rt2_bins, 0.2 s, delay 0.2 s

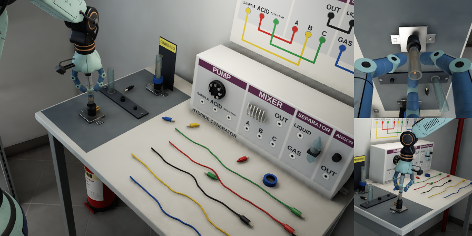R 351 236 972, 4 3 -100, 30 95 4, 26, tips 0 -19 146, 18 10 145, -21 11 146. Base. Camera 19 -720 1641, 47 64 -61, 84 -53 8

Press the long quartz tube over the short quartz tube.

0 146 144 138 127 129 128 182 128 129 129 128 128 128 128 128 128 128 128 128
